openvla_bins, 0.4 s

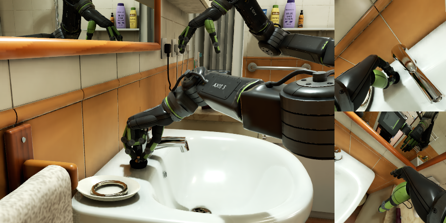R 106 -203 1023, -1 98 21, -98 -5 20, 96, tips 15 -12 123, 21 106 124, 4 106 125, -13 107 122, -28 104 102. L -64 100 736, -21 94 27, 93 27 -23, 5, tips 15 -37 124, 24 -54 126, 6 -59 126, -10 -40 58, -21 -41 52. Camera 282, 1 -98 -21

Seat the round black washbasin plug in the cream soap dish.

128 128 128 128 128 128 255 128 128 128 128 128 128 128 128 128 128 128 128 128 128 128 128 117 125 128 128 128 0 128 128 128 128 128 128 128 128 128 127 127 128 128 128 128
